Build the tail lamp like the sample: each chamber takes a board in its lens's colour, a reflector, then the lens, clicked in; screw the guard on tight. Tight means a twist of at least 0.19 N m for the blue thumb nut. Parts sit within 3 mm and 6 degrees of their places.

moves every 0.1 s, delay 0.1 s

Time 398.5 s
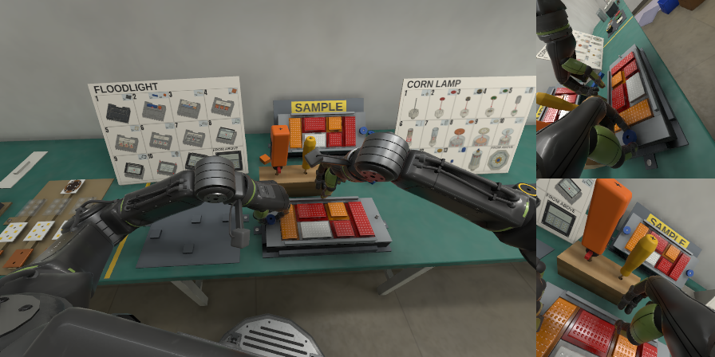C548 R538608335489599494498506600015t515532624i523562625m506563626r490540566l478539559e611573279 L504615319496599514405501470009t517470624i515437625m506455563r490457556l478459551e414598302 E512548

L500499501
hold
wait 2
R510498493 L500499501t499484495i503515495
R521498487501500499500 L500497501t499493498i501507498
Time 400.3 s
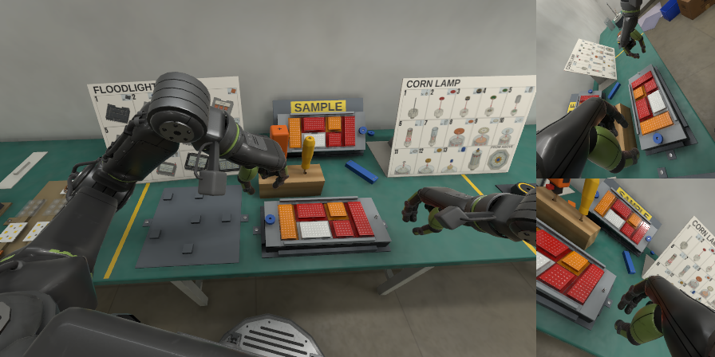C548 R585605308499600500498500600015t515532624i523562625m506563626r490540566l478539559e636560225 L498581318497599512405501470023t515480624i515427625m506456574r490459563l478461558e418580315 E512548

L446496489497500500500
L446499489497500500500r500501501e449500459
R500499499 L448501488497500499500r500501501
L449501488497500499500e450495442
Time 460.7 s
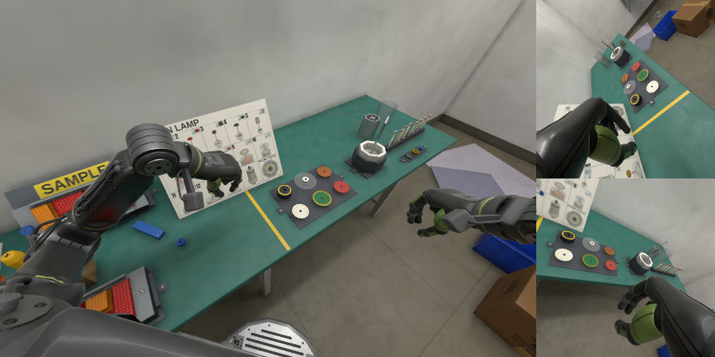C548 R586605307500600500498500600015t515532624i523562625m506563626r490540566l478539559e636559224 L475603332490598515418500443006t515469625i515439625m507457573r490459565l478461559e403600292 E512548

hold
Ll500500501
hold
hold
B499501503
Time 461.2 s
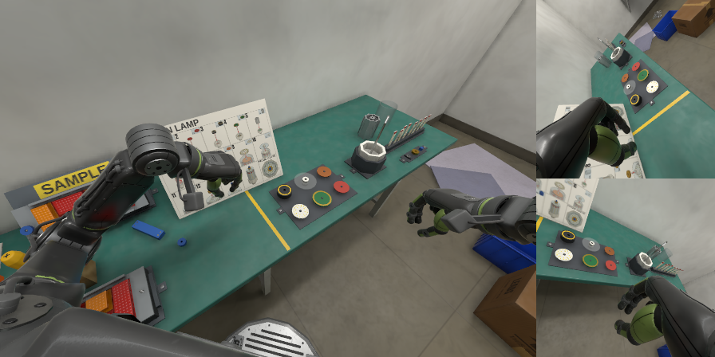C548 R586605307500600500498500600015t515532624i523562625m506563626r490540566l478539559e636559224 L476602332490598515418500443006t515469625i515439625m506457574r490459566l479461560e403600292 E512548

B496503512
B491507523
B486510535
B482513545
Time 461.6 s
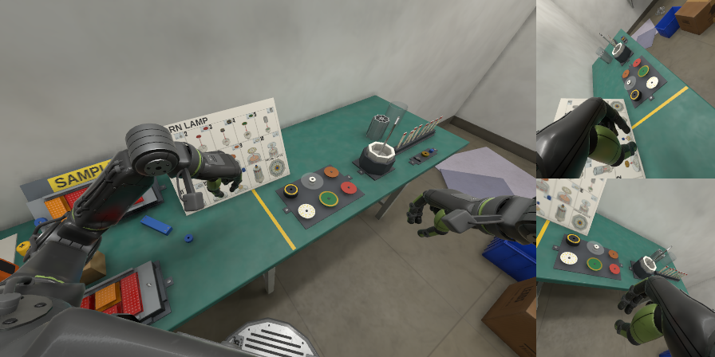C549 R586606307500600500498500600015t515532624i523562625m506563626r490540566l478539559e636559222 L475602331490598515418500443006t515469625i515439625m506457574r490459566l479461560e403599293 E512548

B478515554
B475517563
B473519569
B470520575
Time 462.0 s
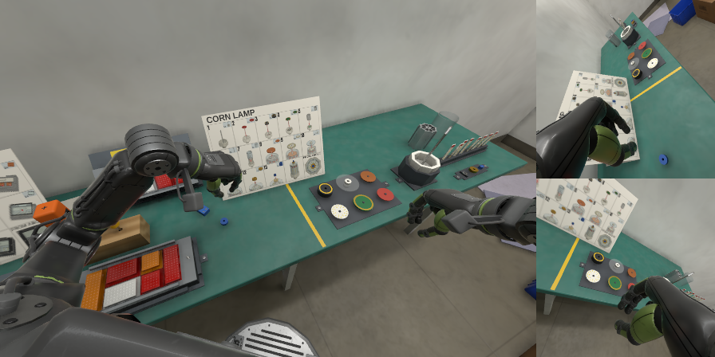C548 R586605307500600500498500600015t515532624i523562625m506563626r490540566l478539559e637559221 L475602331490598515418500443006t515469625i515439625m506457574r490459566l479461560e406599296 E512548

B469520577
B469521578
B469521577
B470520575
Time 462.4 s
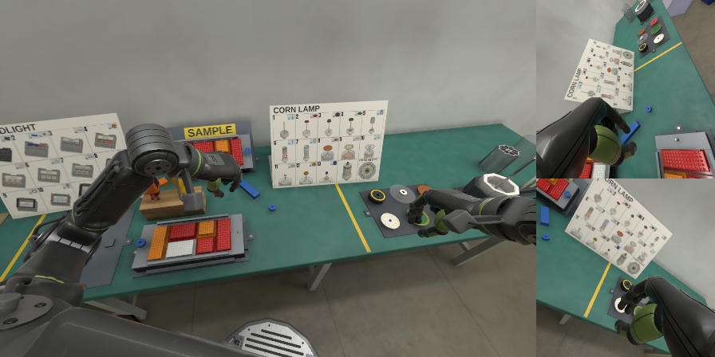C548 R586605307500600500498500600015t515532624i523562625m506563626r490540566l478539559e638559221 L476602331490598515418501443006t515469625i515439625m506457574r490459566l479461560e407600296 E512548

B472519570
B474518565
B477516558
B480513550
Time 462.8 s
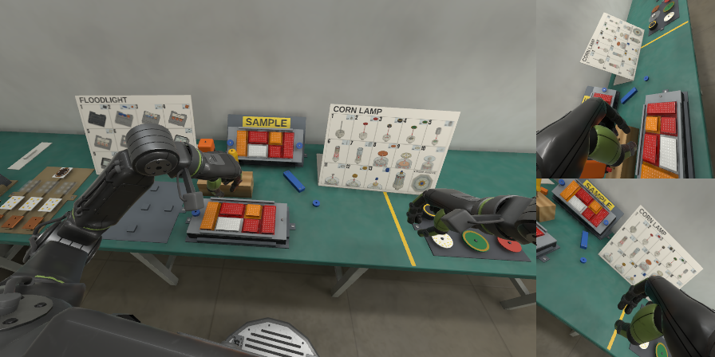C548 R586605307500600500498500600015t515532624i523562625m506563626r490540566l478539559e638559222 L476603332490598515418501443006t515469625i515439625m506457574r490459566l479461560e406600295 E512548

B485510539
B489508528
B494505517
hold
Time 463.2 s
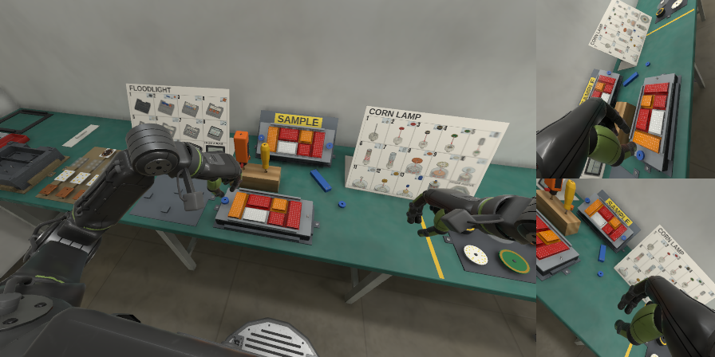C548 R586605307500600500498500600015t515532624i523562625m506563626r490540566l478539559e637559224 L476602332491598515418501443006t515469625i515439625m506457574r490459566l479461560e404600294 E512548

hold
hold
hold
hold
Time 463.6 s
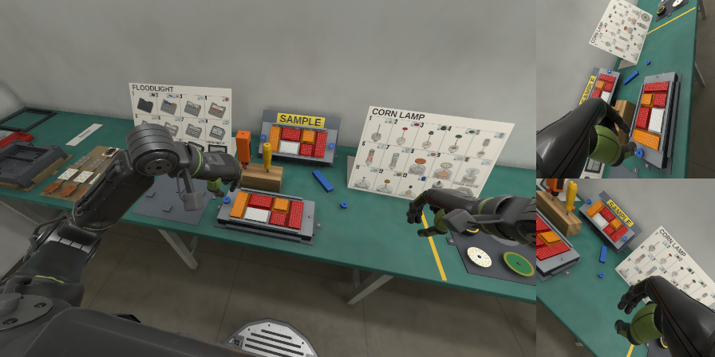C548 R586605307500600500498500600015t515532624i523562625m506563626r490540566l478539559e636559224 L475603332490598515418500443006t515469625i515439625m506457574r490459566l479461560e402600292 E512548

hold
hold
hold
hold
R499502499 L500502499
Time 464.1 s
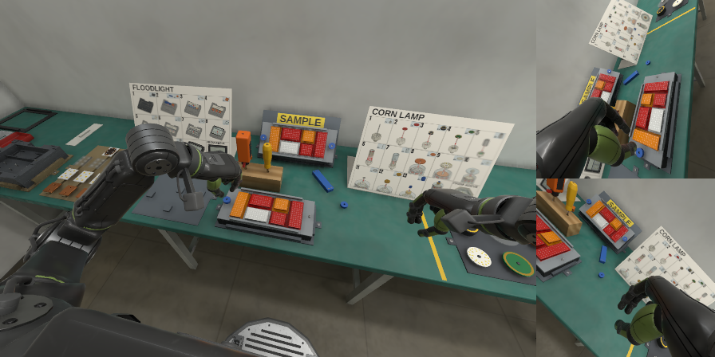C548 R586605307500600500498500600015t515532624i523562625m506563626r490540566l478539559e636559224 L476602332490598515418500443006t515469625i515439625m506457574r490459566l479461560e403600292 E512548

R499508499e500509500 L499508499e500509500
R499515499e500518500 L499515499e500517501
R499521498e500522500 L499522498e500522500
R499525499e500522500 L499526499e499524497
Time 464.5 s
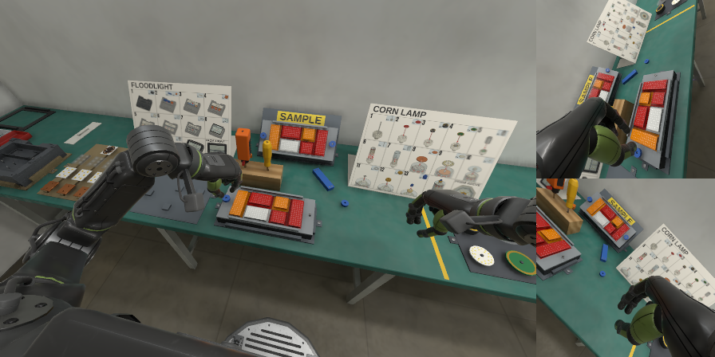C548 R586606307500600500498500600015t515532624i523562625m506563626r490540566l478539559e636559224 L476603332490598515418500443006t515469625i515439625m506457574r490459566l479461560e403600292 E512548

R500525499e500523500 L499526499e499524497
R500522500e500523500 L500522499e500522499
R500519499e500521500 L500518499e500520501
R499519499e500521500 L500519499e500521501
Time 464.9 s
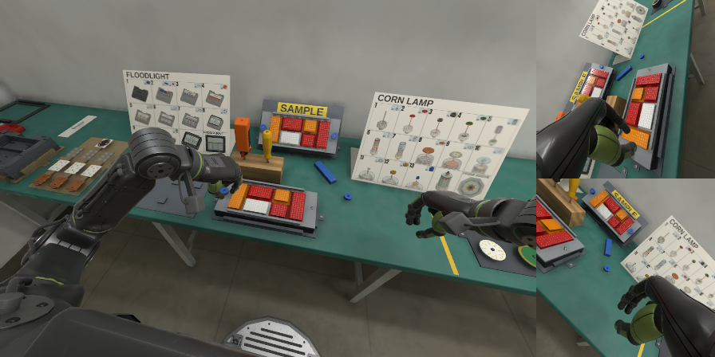C548 R586607307500600500498500600015t515532624i523562625m506563626r490540566l478539559e636559224 L476604332490598515418500443006t515469625i515439625m506457574r490459566l479461560e402600291 E512548

R499519499e500521500 L499520500e500521500
R499519499e500521500 L499519500e500521501
R499513500e500519501 L499513499e502518505
R500505500e500512500
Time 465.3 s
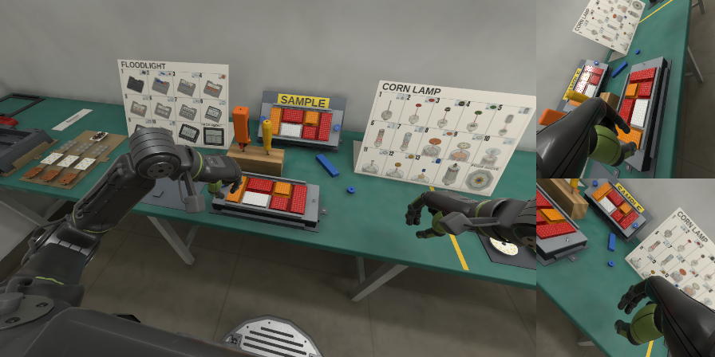C548 R586607307500600500498500600015t515532624i523562625m506563626r490540566l478539559e636559224 L476604332490598515418500443006t515469625i515439625m506457574r490459566l479461560e402600291 E512548

Re500504500 L500500500
hold
hold
L499500499
